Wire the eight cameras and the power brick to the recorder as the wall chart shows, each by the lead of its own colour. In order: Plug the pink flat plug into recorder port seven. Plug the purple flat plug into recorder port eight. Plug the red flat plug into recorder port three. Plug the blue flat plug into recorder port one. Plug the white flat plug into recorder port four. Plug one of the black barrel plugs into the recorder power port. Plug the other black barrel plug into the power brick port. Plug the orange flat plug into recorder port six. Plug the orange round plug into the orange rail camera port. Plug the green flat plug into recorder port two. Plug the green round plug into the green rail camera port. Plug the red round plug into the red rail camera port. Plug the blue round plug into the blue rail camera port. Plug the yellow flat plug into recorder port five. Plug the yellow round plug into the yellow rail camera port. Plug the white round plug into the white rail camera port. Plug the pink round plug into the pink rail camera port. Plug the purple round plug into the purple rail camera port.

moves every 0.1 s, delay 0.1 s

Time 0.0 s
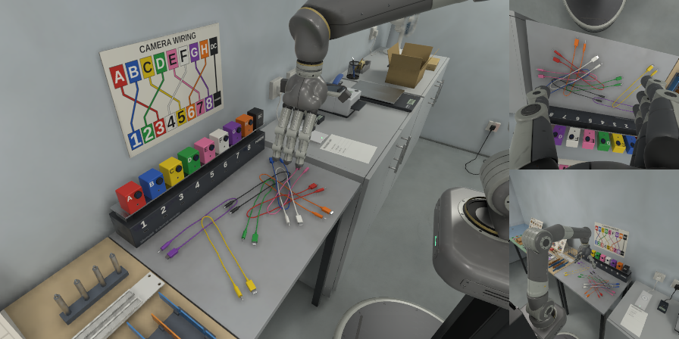C537 R530606418500600500454500411152t500408676i530590678m500590678r470590678e616509379

hold
Ri500503499r500503499
Ri500513494r500513494
Ri500520490r500520490
Ri500528482r500528482
Ri500522485r500522485
Ri500515489r500515489
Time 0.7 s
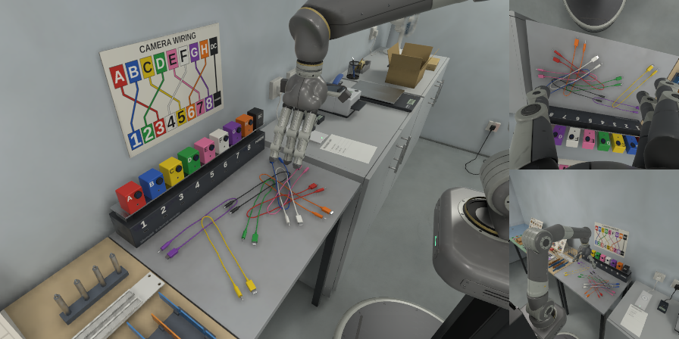C537 R530606418500600500454500411152t500407676i530617663m500590678r470617663e616509379

Ri500508494r500508494
hold
Rt500501500m500499500
R501501498t500509500m500491500
R501504496t500512500m500488500
R503508491501498501500t500511500m500489500
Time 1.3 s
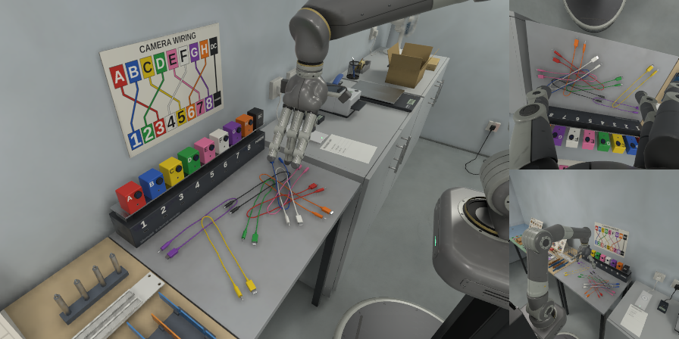C537 R530607417500600500454500411144t500414677i530624658m500582679r470624658e616509379

R505513485501497503500t500509499m500490499
R508521476502495505500t500508499m500489499
R511530467503492507500t500507500m500489500
R514535461503490509500t500507500m500488500
R514535460503489509500t500507500m500488500
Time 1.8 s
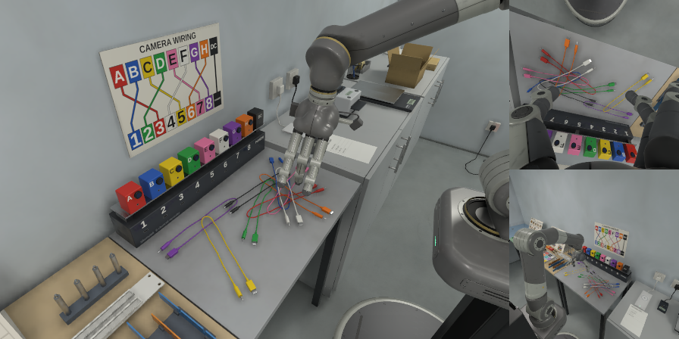C537 R535620403489599504466500406116t500426676i530624658m500566678r470624658e626507373

R512530467503491508500t500508500m500488500
R509522476502494506500t500508500m500488500
R506514484500497503500t500508500m500488500
R503509490t500509500m500488495
R501505495500499501500t500509499m500488489
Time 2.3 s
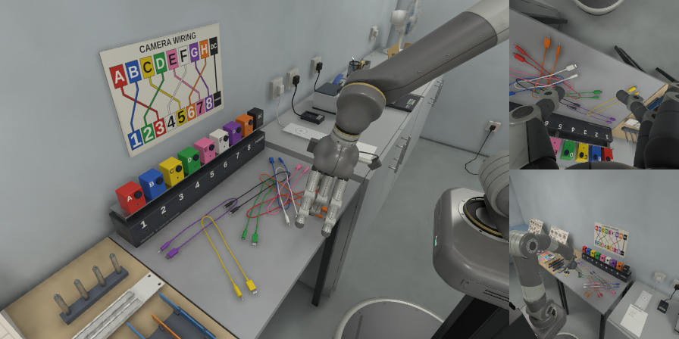C537 R539632390480598505475500403087t500437676i530624658m500547677r470624658e631506370

Rt500510500m500487483
Rt500510500m500489487
Rt500510500m500489492
Rt500511493m500490497
Rt500512489m500494499
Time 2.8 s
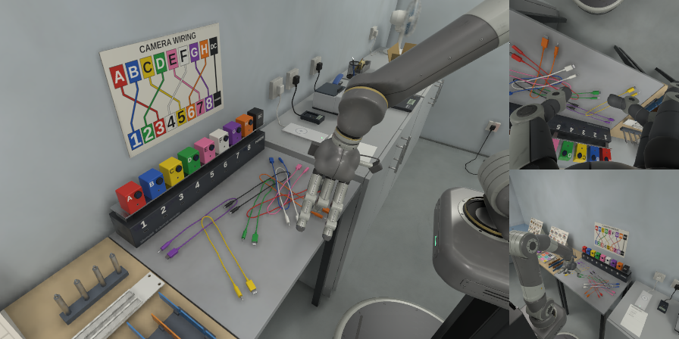C537 R539632390480598505476500403055t500450675i530624658m500529660r470624658e631506370

Rt500512485m500495500 B501500503
Rt500513486m500498500 B505500515
Rt500510491 B512500532
R499500499t500507496 B518501547
Rt500505499 B521501557
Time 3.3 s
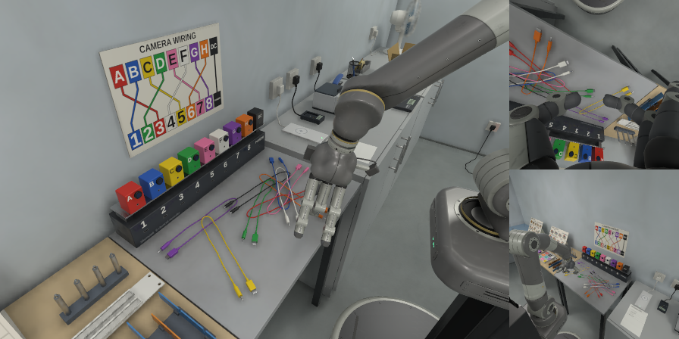C537 R533632382479598503484500401033t500468657i530624658m500525660r470624658e627506370

R500500499t500505501 B523501562
B524501564
B522501560
B519501551
B514501537
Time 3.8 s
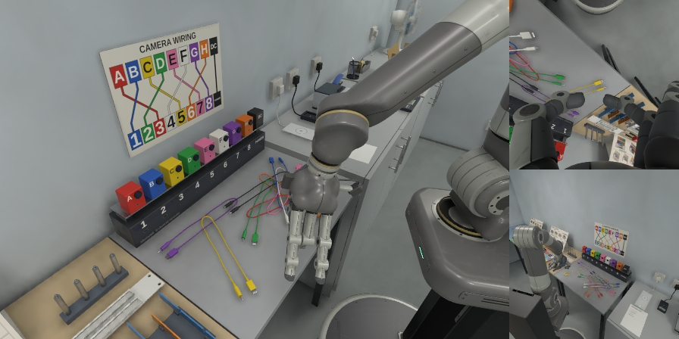C537 R520632359479598499507500400028t500473658i530624658m500525660r470624658e614506369

B508500519
B502500502
R501499501 B500500488
B499500476
R499500502 B500500465
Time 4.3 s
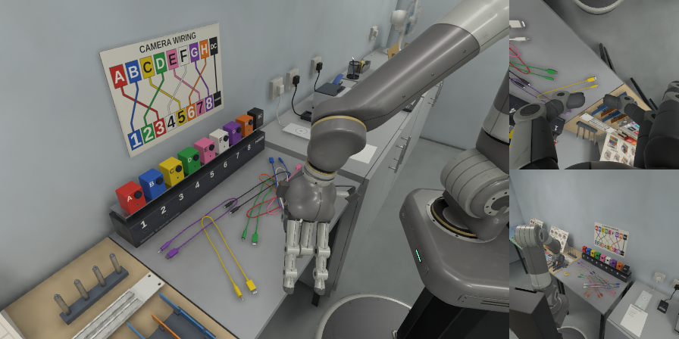C537 R518632359479598499507500400028t500473658i530624658m500525660r470624658e612506369

B500500454
B500500445
B500500437
R500500501 B500500431
B500500427
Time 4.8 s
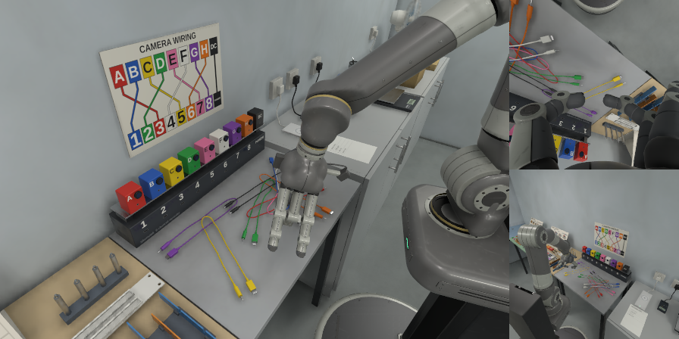C537 R519632385479598503485500401028t500473658i530624658m500525660r470624658e613506374

B500500425
B500500425
B500500427
B500500430
B500500435
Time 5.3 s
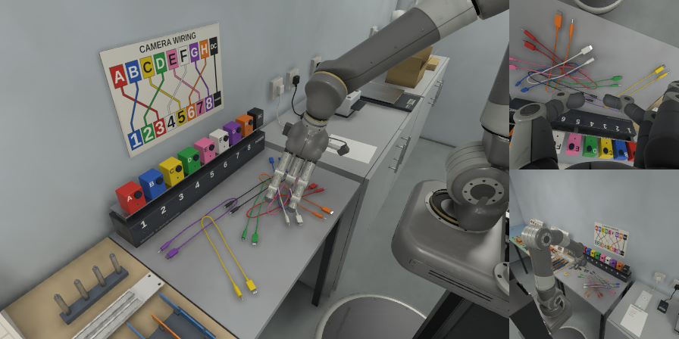C537 R529632417481598509458500409028t500473658i530624658m500525660r470624658e615506380

B500500443
B500500451
R500500499 B500500461
B500500472
B500500484
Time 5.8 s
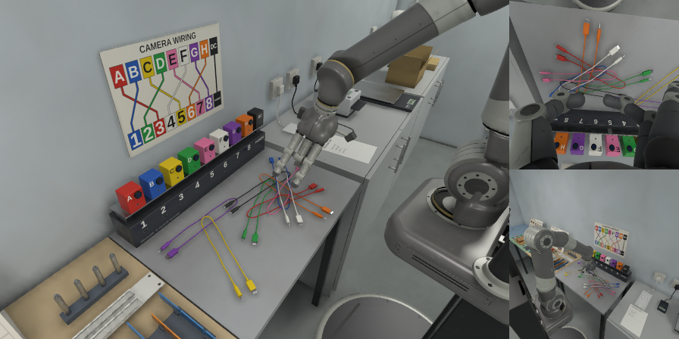C537 R539632434483598512443500418028t500473658i530624658m500525660r470624658e618506383

R499500499
hold
hold
hold
hold
hold
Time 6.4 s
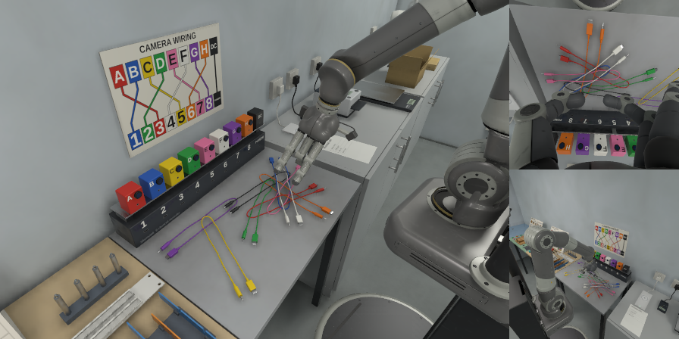C537 R539632435483598512442500419028t500473658i530624658m500525660r470624658e618506383

hold
R501501500
R501502500500500499500
R501503500
R501503500500500499500
R502504500500500498500
R502504500500500498500
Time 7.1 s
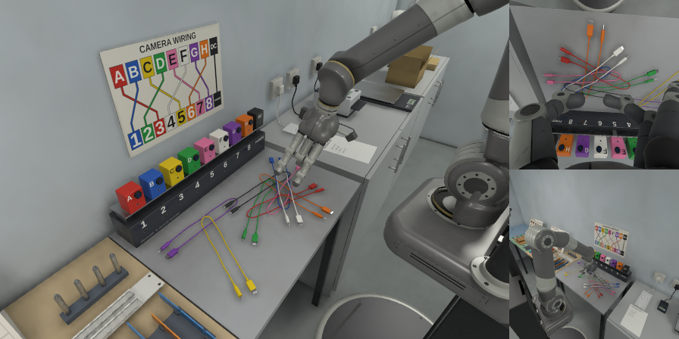C537 R540633435485598512442501419028t500473658i530624658m500525660r470624658e617506384

R502505500500500498500
R503505499500500498500
R503505499500500498500
R503506499500500498500
R503507499499500497500
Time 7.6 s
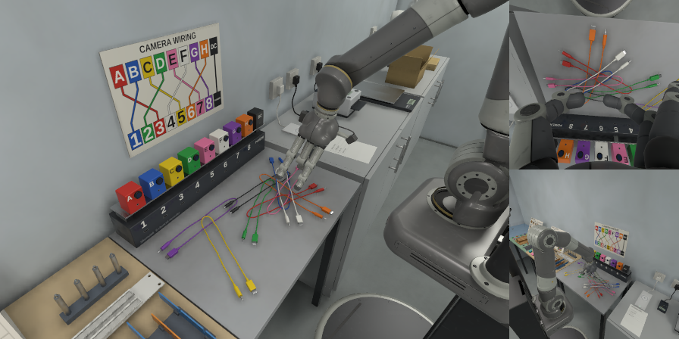C537 R541636434489599512442504419028t500473658i530624658m500525660r470624658e614507385

R503506499
R502506499500500498500e498501508
R503506499500500498500e498501510
R503507499499500497500e498501513
R503509498499500497500e498502514
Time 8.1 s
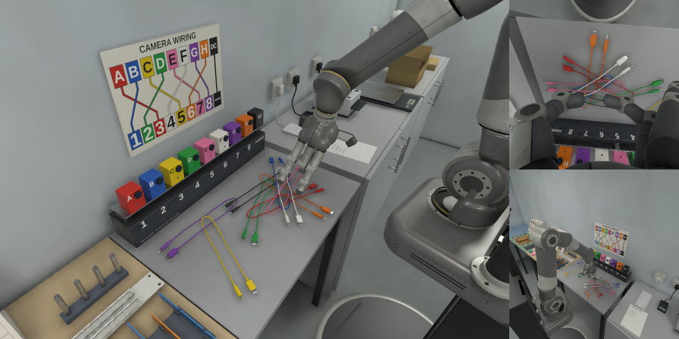C537 R542639434492599512442505419028t500473658i530624658m500525660r470624658e613507388

R503508498499499497500e498502513
R502506498e500502511
R501504498499500499500e501501510
R501504498e501501510
R500503498499500500500e502501510
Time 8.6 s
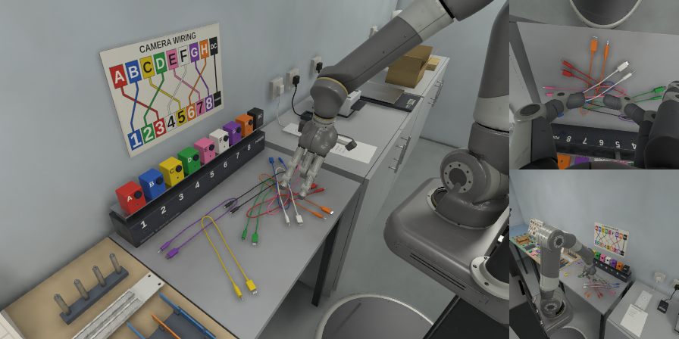C537 R544643433496599510443506418028t500473658i530624658m500525660r470624658e613508395

Re503502510
R500501499499500500500
Re505502510
R499499499e507502511
R499498500499500501500e508502509
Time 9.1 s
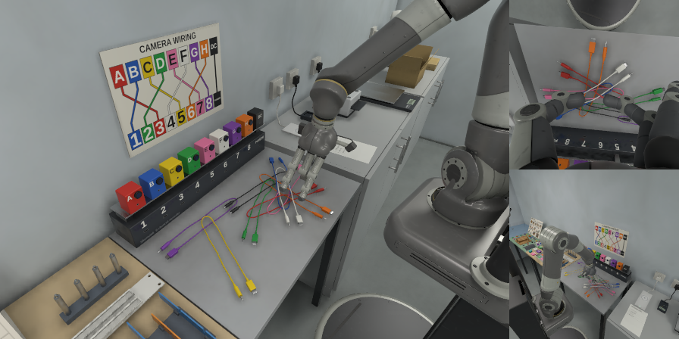C537 R544644432496600509443505418028t500473658i530624658m500525660r470624658e615509400

R498497499499500502500e508501509
R498496500500500502500e509501508
R498496501e509501507
R497495501500500502500e509502507
R497494501500500503500e510501506
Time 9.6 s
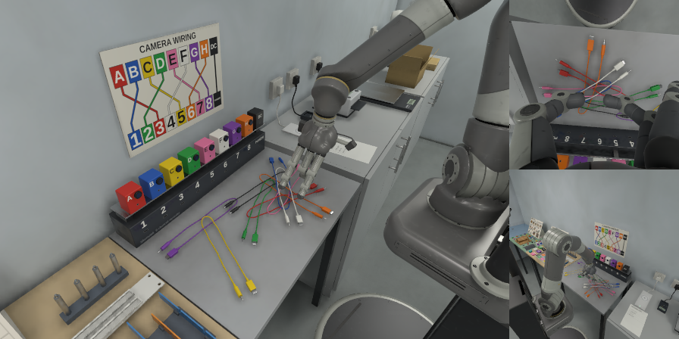C537 R542642432493599508443503418028t500473658i530624658m500525660r470624658e620509404

R498494501e510501505
R498494501501500502500e509501505
R497493502501500503500e510501504
R498492502e510501503
R498493502501501502500e509501502
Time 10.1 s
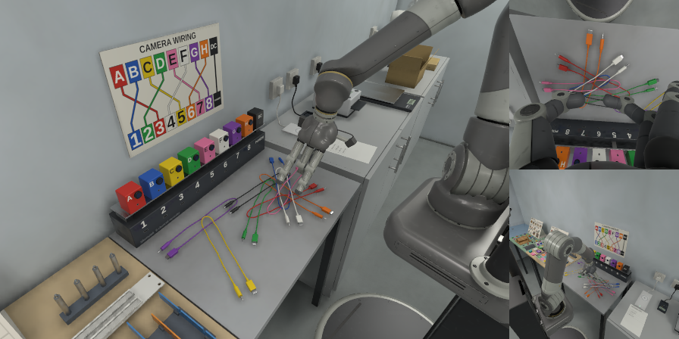C537 R541638433488599509443501418028t500473658i530624658m500525660r470624658e625510406

R497493502501501502500e508501502
R498493502501500502500e508500502
R499494502501500502500e507500501
R499495502501500502500e506500500
R498495502e505501500
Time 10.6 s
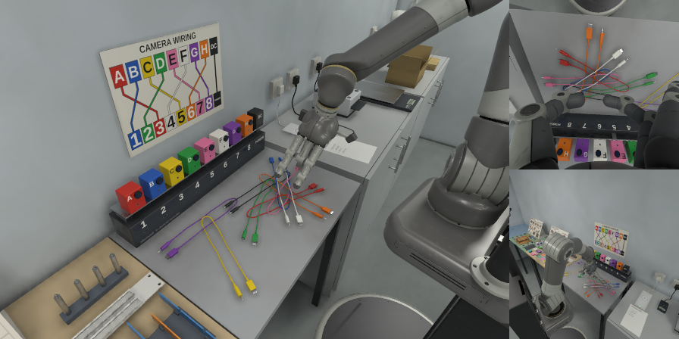C537 R540634434485598511442500418028t500473658i530624658m500525660r470624658e630510407

R499496501501500501500e504501500
R499497501
R500498501500501501500
R500499501
R500499500
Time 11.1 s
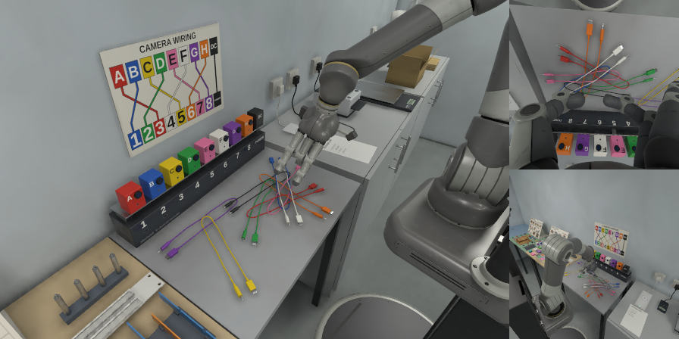C537 R539632435483598512441500419028t500473658i530624658m500525660r470624658e631510407

hold
hold
hold
R498503500500497500500t500503500m500495500
R495506499500493500500
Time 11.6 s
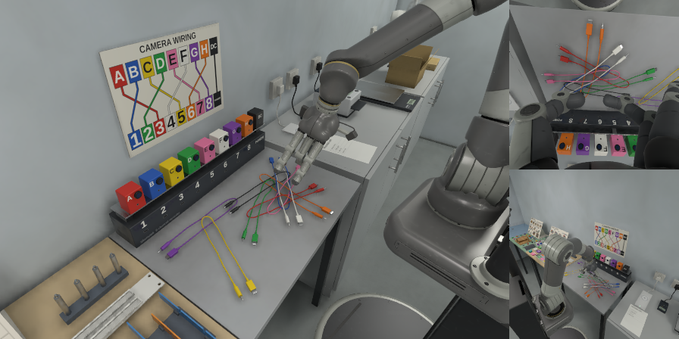C537 R539632435483598512443500418027t500473658i530624658m500524660r470624658e631510408

R490510499499487500500t500504500m500495500
R486514498497480500500t500504500m500496500
R483518498496471499500
R481521498496464498500t500499500m500499500
R480521498495461498500t500502498i500499500m500495498r500499500
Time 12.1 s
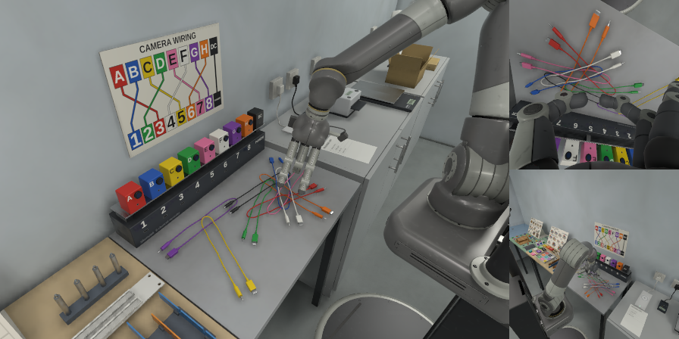C537 R531641433482598498486496401017t500478658i530624658m500518660r470624658e626520430

R481520498496460497500t500502499i500501499m500499500r500501499
R482519497497459496500t500502499i500501499m500496499r500501499
R481519496497459496500t500502500m500502501
R480520497498459495500i500504496r500504496
R480521497499459495500
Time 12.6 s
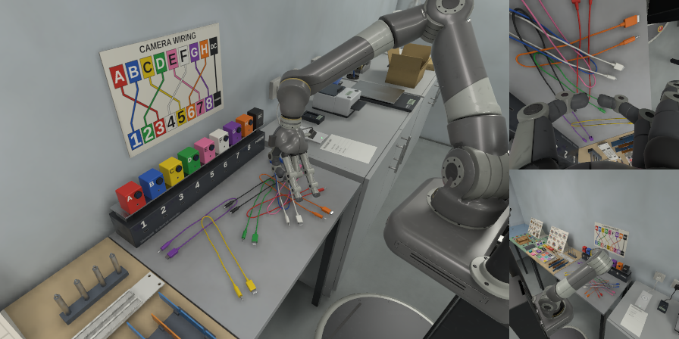C537 R520652431499598483560487421014t500479658i530622660m500517660r470622660e609541452

R479523495500461495500
R480525495501464496500i500504496r500504496
R484524496501474497500i500503497r500503497
R490521498501486498500e477517502
R496515499501495500500
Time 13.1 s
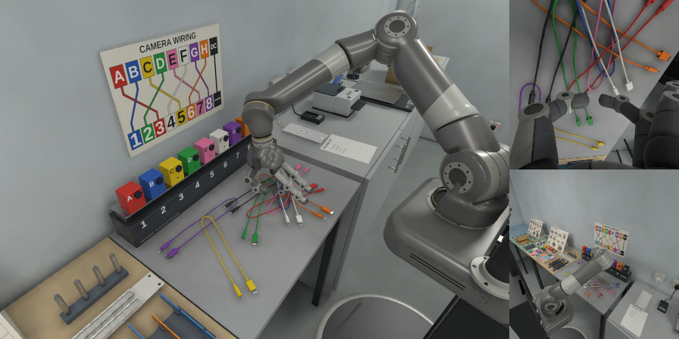C537 R512666429516598486592480466014t500480658i530621660m500518660r470621660e588554455

R499510500501499501500
Ri500503497r500503497
hold
hold
Ri500503497r500503497
hold
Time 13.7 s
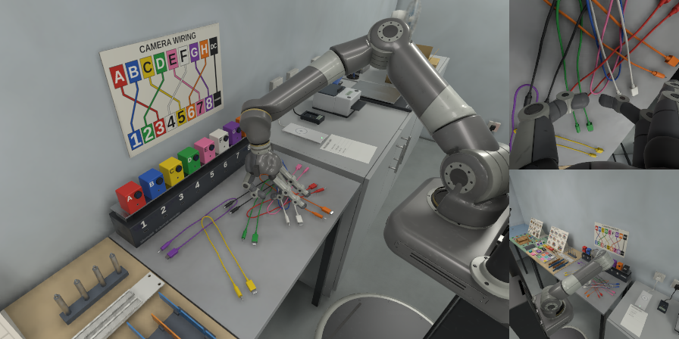C537 R511668429515598487592481467014t500480658i530619662m500518660r470619662e587555455

Ri500503497r500503497
R500500500i500503497r500503497
Ri500506494r500506494
R500502500
R500509500
R501516500
R500517500
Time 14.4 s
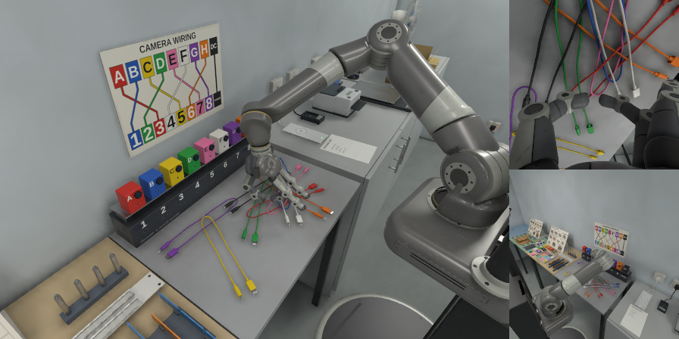C537 R511672429516598487592481466014t500480658i530619662m500518660r470619662e586557456

R500514500
R500511501
R500509500
R500506500
R501503500
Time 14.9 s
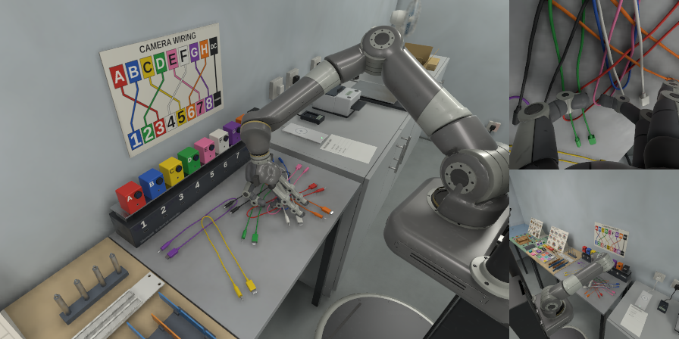C537 R511678429515598487592481466014t500480657i530619662m500518660r470619662e584560457

hold
Rt500499501
Rt500503501m500496500
Rt500504501m500495500
Rm500495500
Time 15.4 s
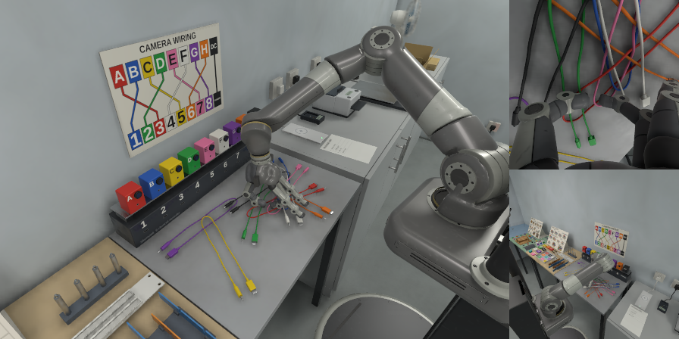C537 R511678429515598488592481466010t500482658i530619662m500515660r470619662e584560457

Rt500504500m500495500
R500501500t500504500m500495500
Rm500495500
Rt500504500m500495500
Rt500504500m500495500
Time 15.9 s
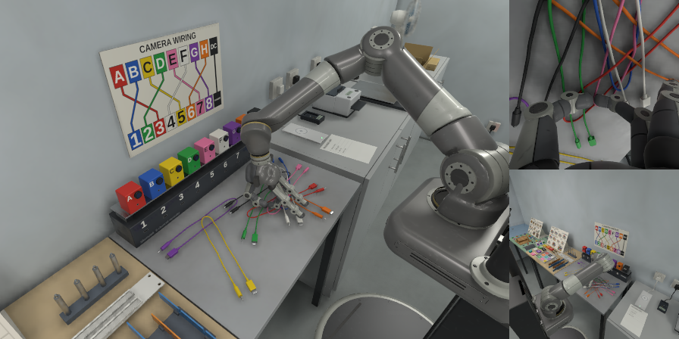C537 R511678429515598487592481466000t500487658i530619662m500509660r470619662e584561457

Rt500504500m500495500
Rt500504500m500495499
Rt500505500
Rt500503498i500505496m500493496r500505496
Rt500507495i500501499m500487492r500501499
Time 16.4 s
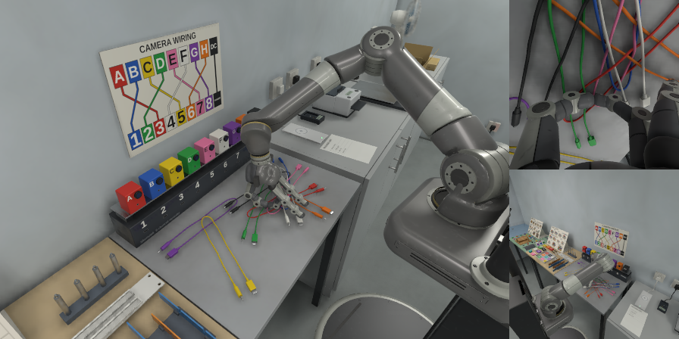C537 R511678429515598487592481466000t500489659i530619662m500507662r470619662e584561457

Rt500509493i500497503m500483488r500497503
Ri500493506m500483489r500493506
Ri500493505r500493505
Ri500493505r500493505
hold
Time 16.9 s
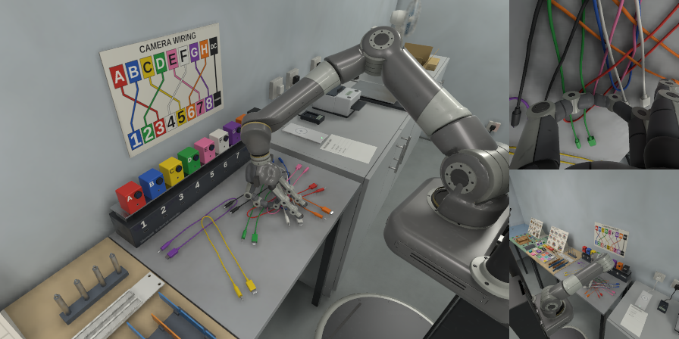C537 R511678429515598487592481466000t500489658i530609669m500507661r470609669e584561457

R500499498i500499500r500499500
R499497496
R497495492500501500500i500502499r500502499
R494495486500502500500
R492496481500502499500
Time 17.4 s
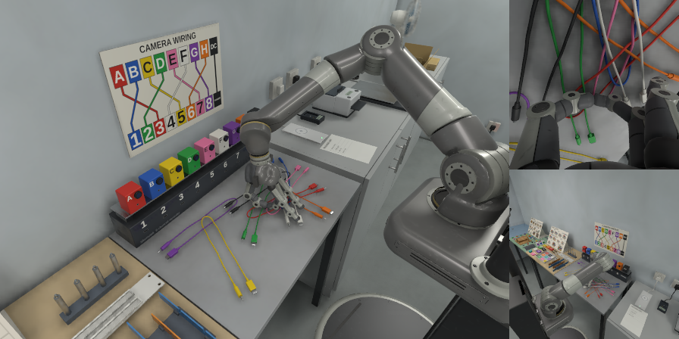C537 R510677426515598487592481465000t500489659i530605672m500507661r470605672e583560456

R491497479500503499500e490503496
R490498478499504500500
R491499478499503500500
R490499478500503499500
R491499479500503499500
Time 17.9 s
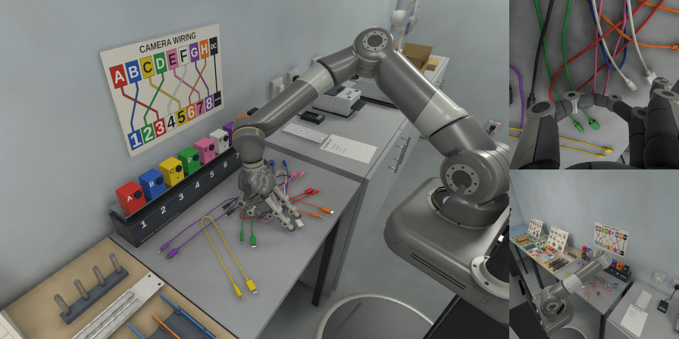C537 R505675414516598486589480460000t500489659i530607671m500507661r470607671e576561452

R492499482499502500500
R494499487
R496500491500501500500
hold
hold
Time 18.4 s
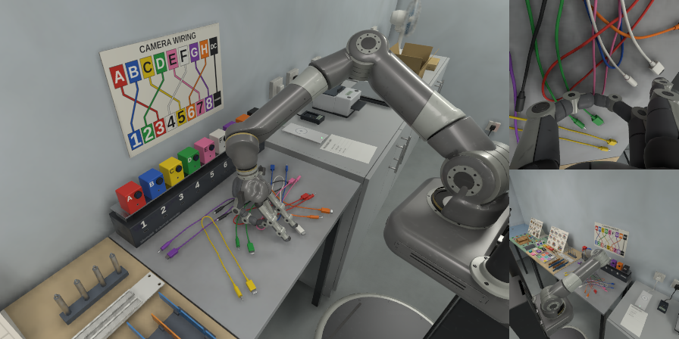C537 R502675407516598485588479457000t500489659i530607671m500507661r470607671e572561450

hold
hold
hold
hold
hold
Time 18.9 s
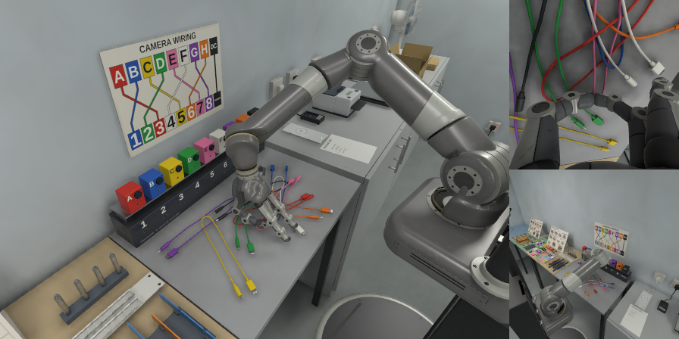C537 R502675407516598485588479457000t500489659i530607671m500507661r470607671e572561450

hold
hold
hold
hold
hold
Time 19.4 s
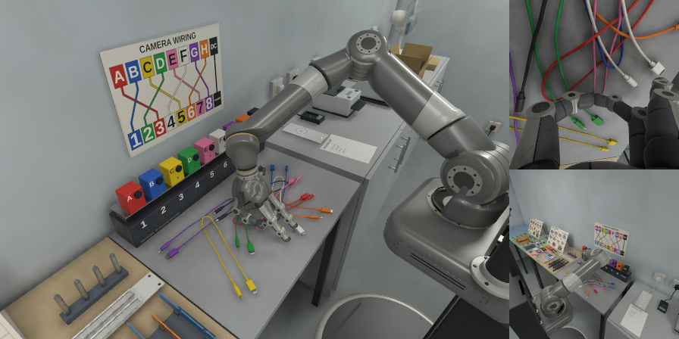C537 R502675407516598485588479457000t500489659i530607671m500507661r470607671e572561450

R500502500
R500504500
R500505500
R500505500
Rt500504496i500505496m500491493r500505496
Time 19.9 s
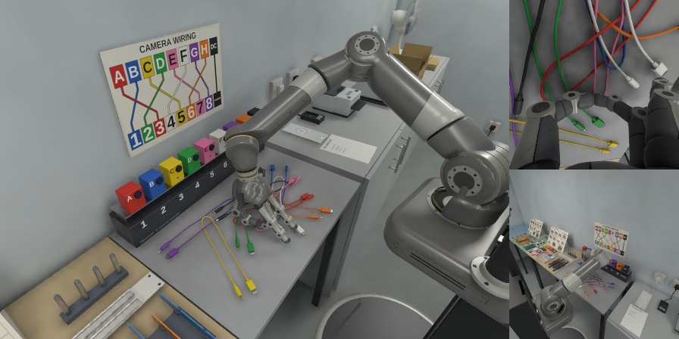C537 R502678407516598485588479457000t500489659i530607671m500507661r470607671e571563450

Rt500495499i500510493m500504497r500510493
Rt500488499i500517486m500514498r500517486
Rt500487500i500517486m500516499r500517486
Rt500487501i500511490m500513501r500511490
Rt500490501m500505501
